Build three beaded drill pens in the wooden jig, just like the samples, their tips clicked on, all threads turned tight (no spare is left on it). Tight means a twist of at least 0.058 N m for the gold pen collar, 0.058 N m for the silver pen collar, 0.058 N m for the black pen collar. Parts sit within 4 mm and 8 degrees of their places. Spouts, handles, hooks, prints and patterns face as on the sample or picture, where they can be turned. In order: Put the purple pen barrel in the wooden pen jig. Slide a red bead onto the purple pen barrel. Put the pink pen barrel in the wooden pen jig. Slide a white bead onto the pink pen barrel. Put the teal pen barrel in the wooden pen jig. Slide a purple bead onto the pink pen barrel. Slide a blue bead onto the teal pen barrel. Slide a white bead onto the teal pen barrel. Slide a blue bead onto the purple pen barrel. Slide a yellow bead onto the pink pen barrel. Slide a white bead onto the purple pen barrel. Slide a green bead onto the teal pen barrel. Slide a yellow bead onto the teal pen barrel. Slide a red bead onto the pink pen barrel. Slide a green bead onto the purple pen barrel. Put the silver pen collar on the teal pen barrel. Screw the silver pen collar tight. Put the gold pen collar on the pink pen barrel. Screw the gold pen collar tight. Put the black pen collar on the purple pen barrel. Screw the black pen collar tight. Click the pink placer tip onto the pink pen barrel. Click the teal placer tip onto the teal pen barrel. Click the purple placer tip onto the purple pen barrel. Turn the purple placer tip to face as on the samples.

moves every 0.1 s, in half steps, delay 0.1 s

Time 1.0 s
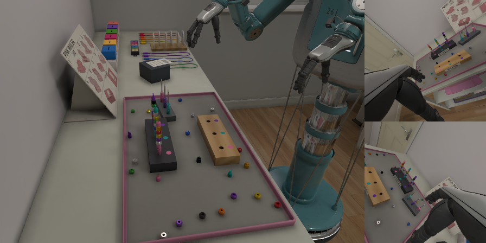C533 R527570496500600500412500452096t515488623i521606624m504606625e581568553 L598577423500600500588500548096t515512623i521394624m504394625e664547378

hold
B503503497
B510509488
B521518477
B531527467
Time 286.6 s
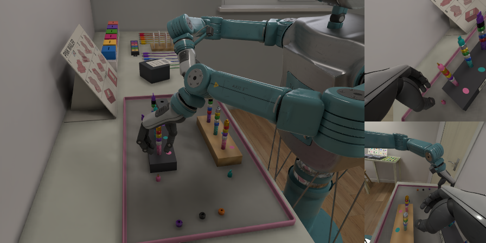C533 R521591435548586484468500405028t515526625i524568625m506568625e535565530 L489612385500600500600500501024t515473624i524434625m506434625e568557336

L497554495
L498534498
L500518500e500502500
hold
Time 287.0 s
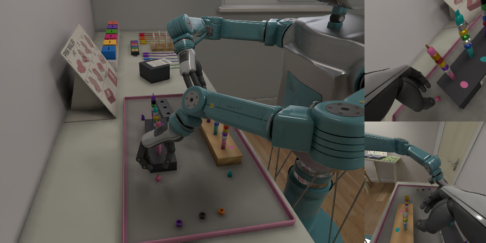C533 R521591435548586484468500405028t515526625i524568625m506568625e535565530 L489622384500600500600500502024t515473624i524434625m506434625e568561337

L500502500
hold
hold
L500512500
L500524498
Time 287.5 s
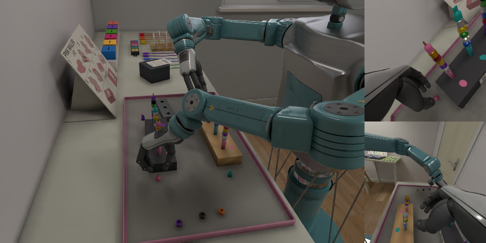C533 R521591435548586484468500405028t515526625i524568625m506568625e535565530 L489623384500600500600500502024t515473624i524434625m506434625e568561337

L500534498
L500534500t500497500i500502500m500503500
L500526500t501497499i499500500m500501499
L500518500t501493498i499502499m500503499
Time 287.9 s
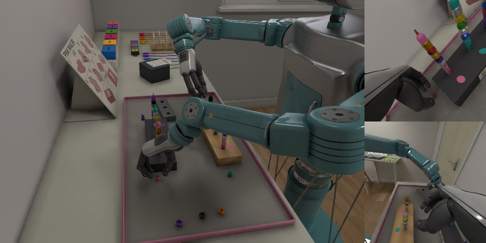C533 R521591435548586484468500405028t515526625i524568625m506568625e535565530 L489629384500600500600500502022t515471624i524435625m506435625e567565337

Lt501500500i500499500m501500500
Lt500497500i500501500m500502500
Lt500494499i500503500m500503499
Lt500498501i500503501m500503501
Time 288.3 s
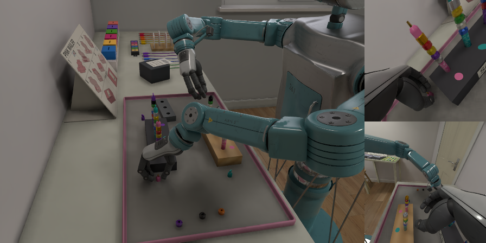C533 R521591435548586484468500405028t515526625i524568625m506568625e535565530 L489631384500600500600500502017t516468624i524435625m506437625e567566337

Lt500499501i500503501m500503501
Lt500499501i500504500m500503501
Lt500496500i500506500m500505500
Lt500496500i500506500m500505500
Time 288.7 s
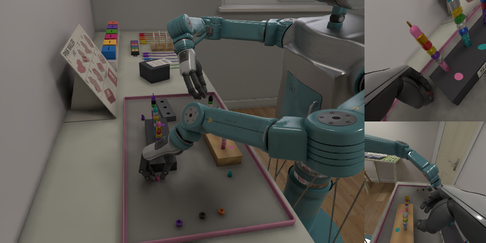C533 R521591435548586484468500405028t515526625i524568625m506568625e535565530 L489631384500600500600500502009t516465624i524440625m506441625e567566337

Lt500496500i500505500m500505500
Lt500499499i500502499m500501499
Lt500494498i499503499m500502499
Lt501492497m500502498
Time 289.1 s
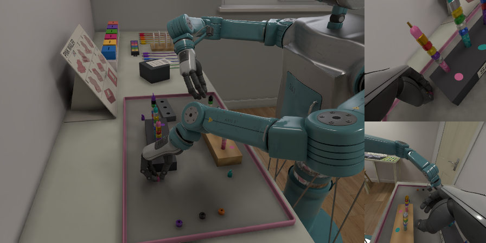C533 R521591435548586484468500405028t515526625i524568625m506568625e535565530 L489631384500600500600500502005t515464625i524444626m506444626e567566337

Li499503499m500503499
Li500504499
hold
hold
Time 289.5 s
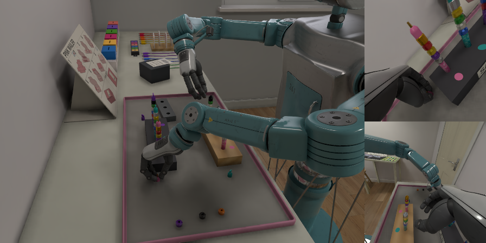C533 R521591435548586484468500405028t515526625i524568625m506568625e535565530 L489631384500600500600500502003t515462624i524444626m506444625e567566337

hold
hold
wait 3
L500500500
L500496500
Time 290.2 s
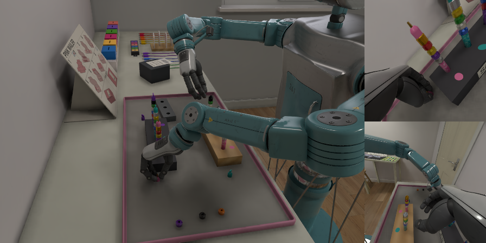C533 R521591435548586484468500405028t515526625i524568625m506568625e535565530 L489631384500600500600500502003t516462624i524444626m506444625e567566337

L500490500
L500484500
L500480500
L502476500
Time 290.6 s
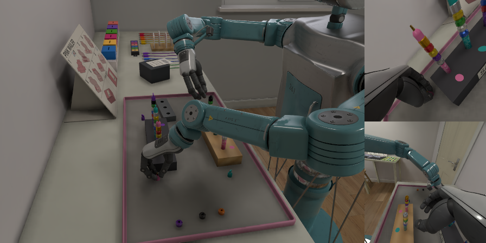C533 R521591435548586484468500405028t515526625i524568625m506568625e535565530 L489629384500600500600500502001t516461624i524445626m506445625e568565337

L509466506500506500500
L522452512500518500500e515470482
L537444519500530500500e523466476
L552444527500536500500e527468472
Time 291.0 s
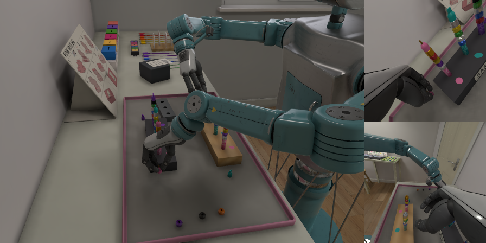C533 R521591435548586484468500405028t515526625i524568625m506568625e535565530 L492620385500600500600500493001t516461623i524445626m506445625e570559334

L559446533500538500500
L565452534500540498500
L567456534500540498500
L569460536500540498500
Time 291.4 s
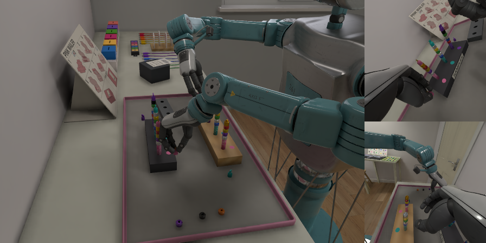C533 R521591435548586484468500405028t515526625i524568625m506568625e535565530 L505609392500600500594500466001t516461623i524445626m506445625e576555328

L569462536500540498500
L571464537500540498500e521484485
L571464537500540500500e518482489
L570464539500538500500e516482491
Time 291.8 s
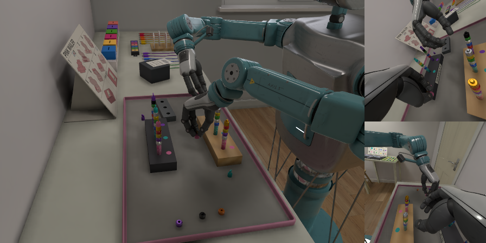C533 R521591435548586484468500405028t515526625i524568625m506568625e535565530 L520601400500600499580500440001t516461623i524445626m506445625e581551325

L569466536500538498500e511486494
L565472534500536498500e507492497
L552480527500528498500e504490499
L535490520500514498500e502492498
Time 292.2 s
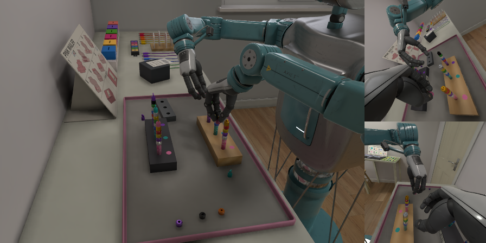C533 R521591435548586484468500405028t515526625i524568625m506568625e535565530 L532595406499600499564500423001t516461623i524445626m506445625e582549324

L518496511
L507500505
hold
hold
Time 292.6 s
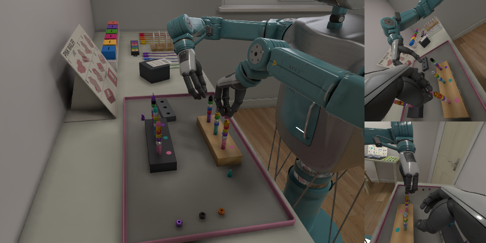C533 R521591435548586484468500405028t515526625i524568625m506568625e535565530 L537594409500600500559500419001t516461623i524445626m506445625e583548324

L500500500
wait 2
R501502492
R505504483500500498500
R508510465498500489500
R511514449494500479500
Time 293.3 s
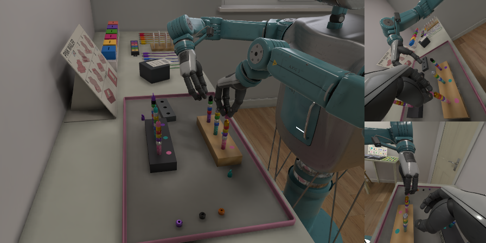C533 R522592434548586484468500405028t515526625i524568625m506568625e535565528 L537594409500600500559500419001t516461623i524445626m506445625e583548325

R515518438489500472500
R516522432489500470500 L500500500502502500500
R515526438491500472500e495534446
R515530448490500474500e499534457 L500500500500500500500
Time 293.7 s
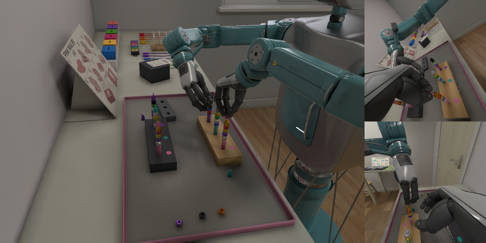C533 R525595420565573479468501405028t515526625i524568625m506568625e532573515 L537594409500600500558500419001t516461623i524445626m506445625e583548324

R520536467490500476500
R525542482492500476500
R535540488492500476500
R541536487492500476500
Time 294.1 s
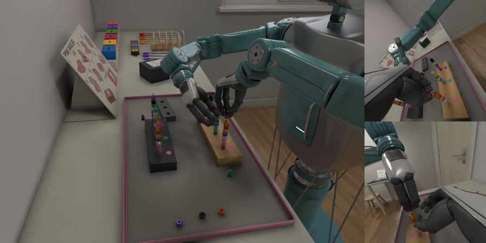C533 R530602413576561475469500405028t515526625i524568625m506568625e533580512 L537594409500600500559500419001t516461623i524445626m506445625e583548324

R534526490495500485500
R524514492497500491500
R511506496
hold
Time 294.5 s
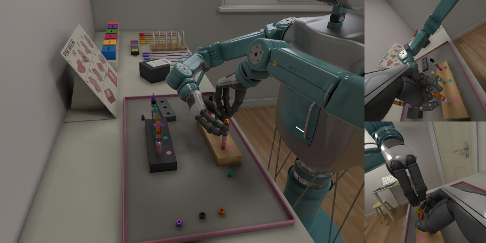C533 R537607411583550473469500405028t515526625i524568625m506568625e536588511 L537594409500600500559500419001t516461623i524445626m506445625e583548324

hold
R500500502t500504500i500498500m500497500
Rt500506500i500496500m500495500
R500500500t500506500m500495500
Rt500505500i500496500m500495500
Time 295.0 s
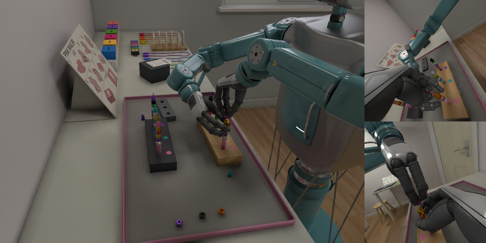C533 R537607411583550473469500405020t515530625i524565625m506565625e536588511 L537594409500600500559500419001t516461623i524445626m506445625e583548324

Rt500505500i500496500m500495500
Rt500505500i500496500m500495500
Rt500500499i500496500m500499500
Rt500500499i500496500m500500499
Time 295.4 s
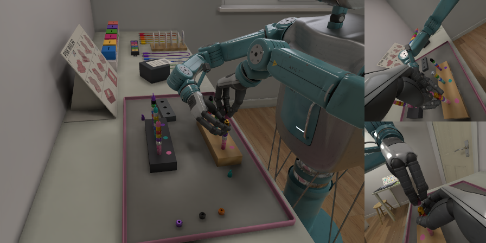C533 R537607411583550473469500405012t515534625i524561625m506561626e536588511 L537594409500600500559500419001t516461623i524445626m506445625e583548324

Rt500504499i500501500m500498499
Rt500510498i499499499m500495499
Rt501515496i499496498m500493498
Rt501516495i499494498m499491496
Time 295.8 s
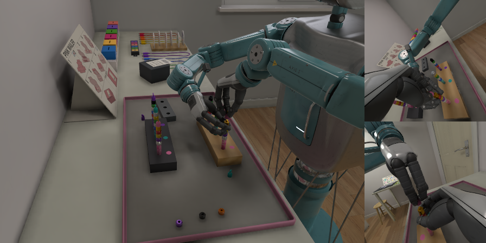C533 R537607411583550473469500405011t515535624i524560625m507561626e536588511 L537594409500600500559500419001t516461623i524445626m506445625e583548324

Rt501514495
hold
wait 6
Rt502518493i499493497m500489495 L500502502t500495499
Rt502520493m500488495 L499504504
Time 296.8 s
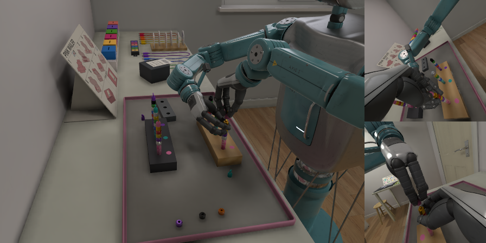C533 R537607411583550473469500405008t515536624i523558625m506560625e536588511 L537594409500600500559500419001t516461623i524445626m506445625e583548325

L499508504
L500512502i499504498m500504498
L500514500
L502516498
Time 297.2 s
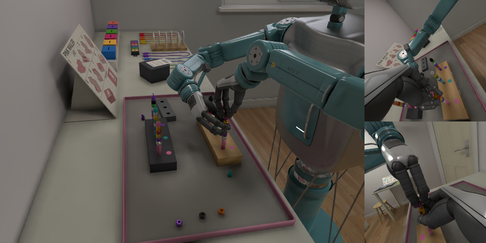C533 R537607411583550473469500405007t515537624i524558624m507560625e536588511 L537596410500600500559500419001t516461624i524445625m507445625e582549325

L502518498
L500520498
L500520498
L500520498
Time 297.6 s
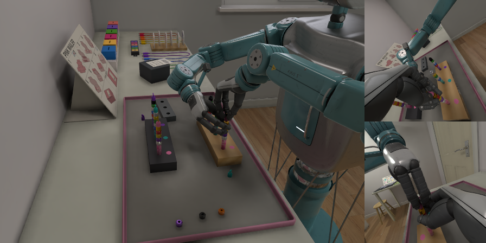C533 R537607411582550473469500405007t515537624i524558624m507560625e536588511 L537597410499600500559501419001t515462624i524445625m507445625e582550324

hold
L502518498
hold
hold
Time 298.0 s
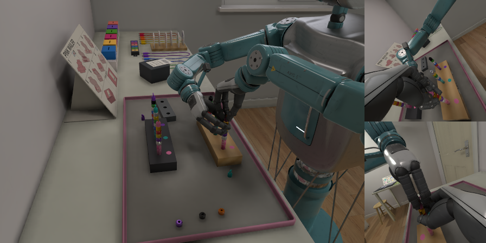C533 R537607411582550473469500405007t515536624i524558624m507560625e536588511 L537597410499600500559501419002t515462624i524446625m507446625e582550324

Lt502491497
hold
Lt502489497i499504499m499504499
L502518498
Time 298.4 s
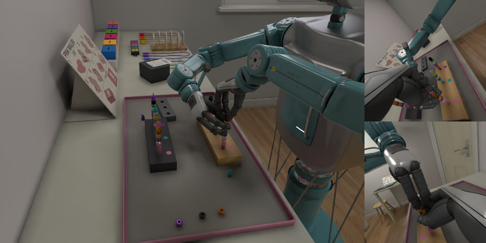C533 R537607411582550473469500405007t515536624i524558624m507560625e536588512 L537597410499600500559501419002t515462624i524446625m507445625e582550324

L502520498t502488496i498505499m500505498
L500522498
L500524498t502487495i498506498m500506497
Rt503520492i499495499 L502526498t503486495
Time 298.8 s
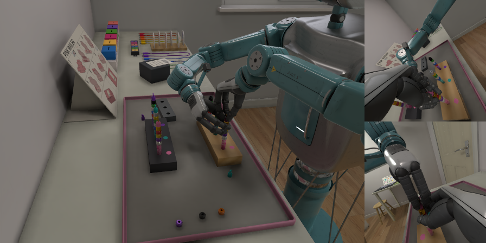C533 R537607411582550473469500405007t515536624i524557624m507560625e536588512 L537597410499600501559501419001t514462624i524446625m507446625e582550324

L502528498t503485495i498507497
L503528496t503483494m499507496
L503530496
Lt504481493i498508497m499508496
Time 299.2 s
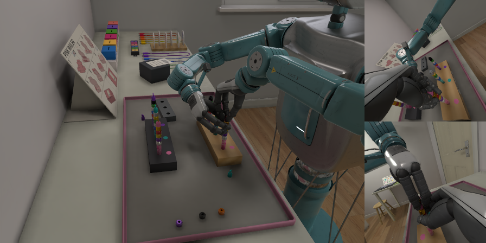C533 R537607411582550473469500405007t515536624i524557625m507560625e536588512 L537598410499600501559501419001t513462624i524446625m506446625e582550324

hold
hold
Lt503487496i498506498m501505498
Rt502510497i499497499m499494498 L502518498t503489497i499505499m500504499
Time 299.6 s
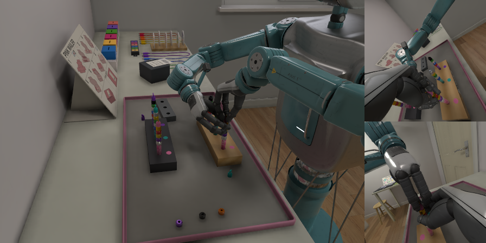C533 R537607411582550473469500405007t515537624i524558625m507560625e536588511 L537598410498600501559501419000t513461623i524446625m505446624e582551324

Rt500501500i500499500m500499500 L506502501t503495499i499501499m501500500
R498500498t500499500i500501500m500501500 L506496501t502504501i500495500m501494501
R499500496t500499500i500502500m500502500 Lt501513501i500488500m501487501
Rt500500499i500503500m500503500 Lt501515501i500488500m501486501
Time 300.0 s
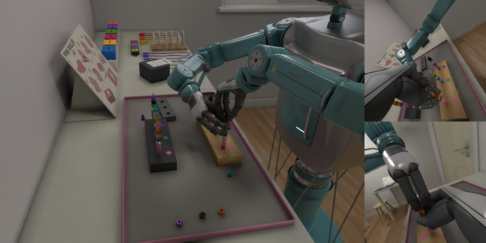C533 R537607411583549473469500405011t515533625i524558625m507560626e535588511 L538598410500600500559500419003t514461624i524443625m506444625e582550324

R498502498t500499499i500503500m500503500 Lt500510500m500489500
R494498501500500502500t500496500i500504500m500504500 L500498502t500503500i499498500m500497500
R489494504501500504500t500492500i500507500m500506500 L500492500m500501500
R478484510504500511500 L500486500t500498500i500502500m500503500
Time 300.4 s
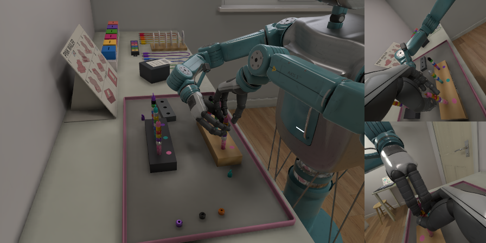C533 R537607410582550473469500405016t515532624i523562625m507564626e535588511 L538597410500600500559500419029t515475625i524432625m507430625e582550324

R466474518507500519500m500502500 L500480498
R460464530509500530500 L500474490500498500500
R463462538510500534500i500501501e489438530 L500466478500494500500
R470462545512500535500 L503476458500490500500
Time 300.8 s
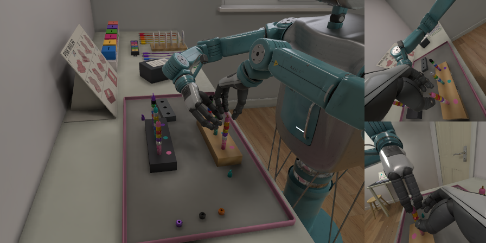C533 R530602414575562475469500405027t515526624i524568625m507569626e533581513 L538593409500600500559500419025t515473625i524434625m507433625e583549324

R477462553512500535500 L507498436500488500500e555506465
R482462556512500535500 L507532426500486500500
R486464558511500532500 L506562432500484500500
R486466567508500522500 L503586446500482500500
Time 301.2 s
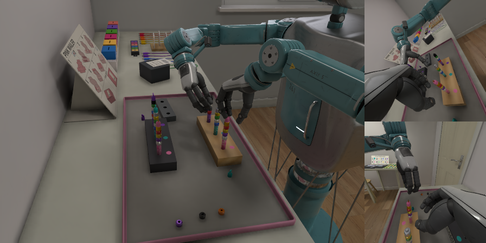C533 R524594426554582482468500405028t515525624i524568626m507568626e534566524 L539594396500600500567500426024t515473625i524434625m507433625e596552316

R482464578504500511500 L502600464500482500500
R479466586 L502598478498484500500
R479474588 L502586490498486500500
R481492576e520496546 L501564496500490500500e500520500
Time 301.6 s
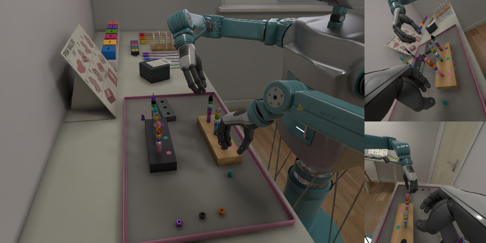C533 R520588441547587484468500405028t515525624i524568626m507568626e537564533 L540612389500600500574500433024t515473625i524434625m507433625e600559314

R486514558 L500542498500494500500e498510500
R492526537 L500522498
R497526518 L500510500
R499520504
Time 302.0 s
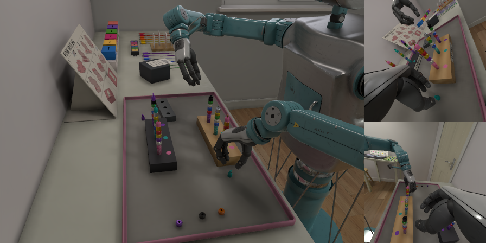C533 R517590454548587484468500405028t515525624i524568626m507568626e541565542 L540622388500600500578500437024t515473625i524434625m507433625e599562314

L500502500
hold
R500500500
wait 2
R501502492 L502512500
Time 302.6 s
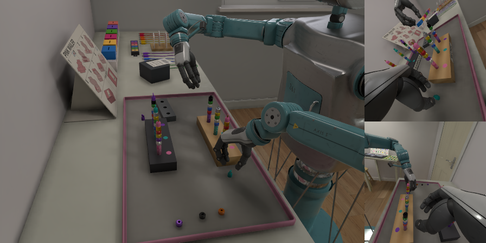C533 R517591454548587484468500405028t515525624i524568626m507568626e541566542 L540622389500600500578500437024t515473625i524434625m507433625e599563314

R505504483499500496500 L502524502
R508510465496500487500 L502532502
R511514449494500479500 L500534500t500497500i500503500m500503500
R515520438491500472500 L500528500t500497499i500501499m500502499
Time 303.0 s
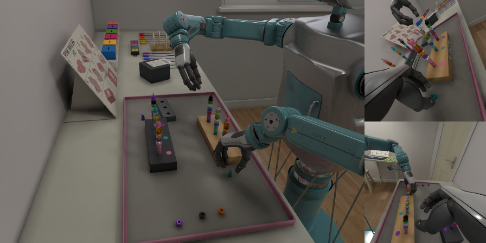C533 R518592450551584483468500405028t515525624i524568626m507568626e540567539 L540626389500600500578500437024t515473625i524434625m507433625e599564314

R518522432489500470500 L500520500t500493498i499503499m500503499
R515526438491500472500 Lt500496500i500504500m500504500
R513528449492500474500e490530462 Li500502501
R520534467492500476500e499532480 Lt500499501i500503501m500504501
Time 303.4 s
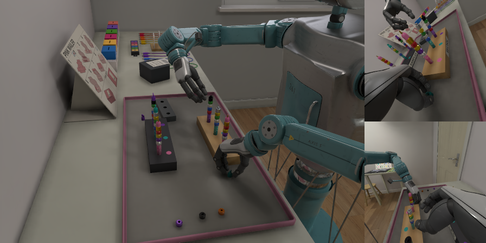C533 R522597436569569478469501405028t515525624i524568626m507568626e536575527 L540631389500600500578500437014t515467624i524438625m507438625e598567314

R528540480492502476500e507538495 Lt500497500i500504500m500504500
R537540486492502476500 Lt500496500i500505500m500505500
R541538487492500478500 Lt500496500i500506500m500505500
R534526490493500484500 Lt500496500i500505500m500505500
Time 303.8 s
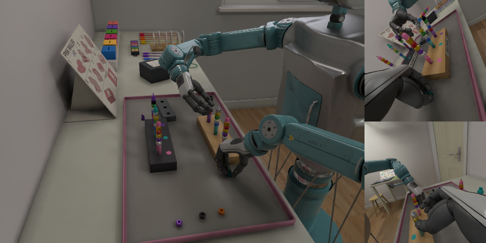C533 R528603432578557474468501405028t515525624i524568626m507568626e537581526 L540631389500600500578500437008t515465624i524442625m507442625e598566314

R523516494495500491500 Lt500501500i500506500m500500499
R511506498 Lt500496499i500502499m500502499
R502504498 Lt500492497i499502498m499504498
hold
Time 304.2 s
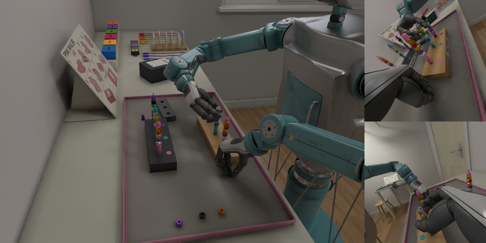C533 R534607430582549472468500405028t515525624i524568626m507568626e538586527 L540631389500600500578500437004t515465625i524446626m507444625e598566314

R500500500t500505500i500494500m499494500 Lt501492498i499503499
hold
Ri500493499m500494499
Rt500504500i500493499m500494499 Lm500504498
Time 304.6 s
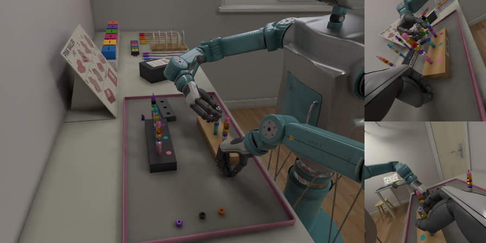C533 R534607430582550472468500405019t515529624i524563626m506563626e538586527 L540631389500600500578500437002t515463624i524446625m506445625e598566314

Rm500495500
Rt500504500i500496500m500495500
Rt500502499i500501500m500500499
Rt500506498i500500499m500498498 Lt500493498
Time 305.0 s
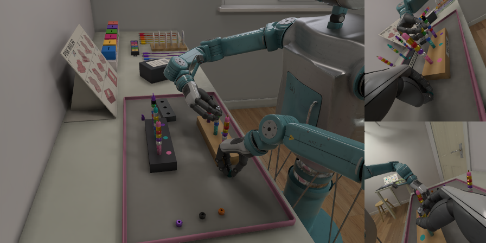C533 R533607430582550472468500405012t515531625i524557625m506559626e538586527 L540631389500600500578500437002t516463624i524446625m506445625e598566314

Rt501511496i499498498m500496497
Rt501510497i499497499m500495498
Ri499497500m499494498 L500500500
Rt500504499i500499500m499495498 L500496500
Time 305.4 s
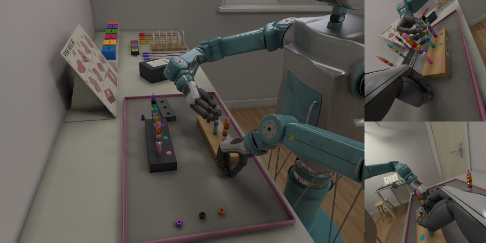C533 R533607430582550472468500405009t515535623i523557624m507560625e538586527 L540631389500600500578500437002t515463624i524446625m506445625e598566314

L500490500
Ri500498499 L500484500
Rt500502500i500500501m500496499 L500480500m500505498
L500478500
